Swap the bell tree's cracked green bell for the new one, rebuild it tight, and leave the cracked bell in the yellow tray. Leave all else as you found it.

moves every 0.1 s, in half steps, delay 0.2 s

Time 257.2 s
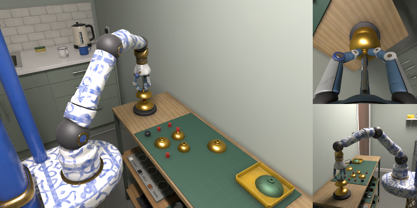C531 R480641531500600500428500570017t500484647i514508646m485508646e455560455

Rt500499500i501501500m499501500
Rt500498500i502501500m499501500
Rt500495500i504503500m496502500
Ri504502500m497502500
hold
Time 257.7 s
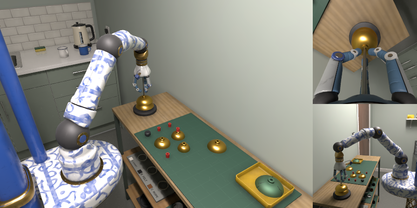C531 R480642530500600500428500570023t500481647i516510646m483510647e455560455

Rm499501500
R500496500
R500494500
hold
hold
hold
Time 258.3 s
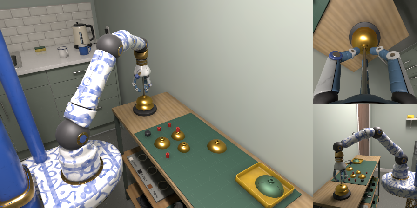C531 R480642530500600500428500570028t500478647i519511646m481511647e455560455

R500458500
R502416501
R500396500
R502400497
R507406488500502500500
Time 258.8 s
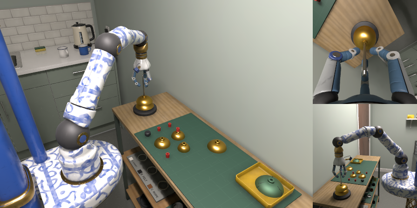C531 R480630531500600500428500570028t500478647i519511646m481511647e454559454

R511418471500504500500
R522450439499508502500
R533484410497512500500
R540508395498516499500
R538524397500516500500t500501500i499500501m501499500
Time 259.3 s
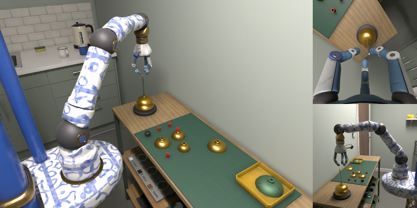C531 R484612519500600500432500573028t500478647i519511646m481511647e452551444

R534546406499518502500t500504499i497498499m504497499
R530564418499518502500t500501500i499499500m501499500
R526580430497518500500
R523590438498516499500
R520594443498516499500
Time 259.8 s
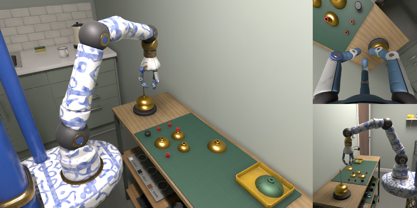C531 R493625496500600500445500583024t500480647i518510646m483510646e449544430

R519594444500516500500
R519594444500516500500
R519596447500516500500
R514600461500512500500
R509598474
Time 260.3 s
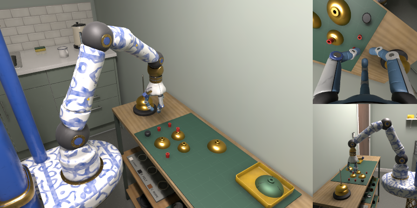C531 R498648483500600500456500590025t500479647i518510646m482510646e452544429

R504564488
hold
hold
R500498500
hold
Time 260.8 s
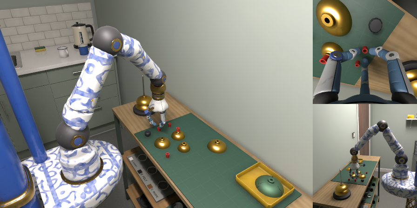C531 R499664478500600500459500591025t500479647i518510646m482510646e459548432

hold
hold
R502500501
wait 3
R498512499
R498522499
